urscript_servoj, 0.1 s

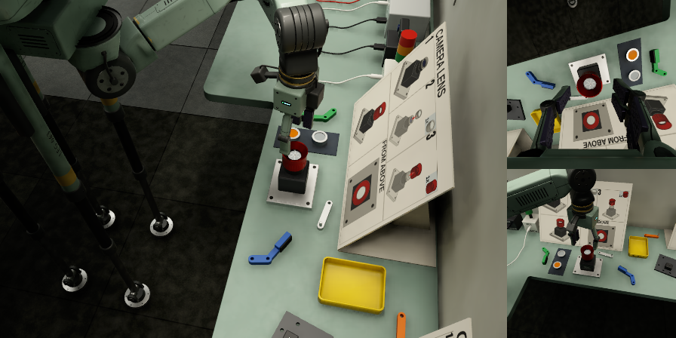R joints -43 108 71 104 67 103 128, 660 -102 168, -1 0 -100, 27 96 0, 70. Torso joints 578. Base. Camera 735 -716 866, -15 59 -80, 98 20 -4
servoj([-0.7458, 1.8856, 1.2370, 1.8167, 1.1653, 1.8036, 2.2393])
rq_move(107)
set_torso([0.578])
set_base([0.000, 0.000, 0.0000])

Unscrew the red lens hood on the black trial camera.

servoj([-0.7467, 1.8800, 1.2443, 1.8200, 1.1818, 1.7953, 2.2583])
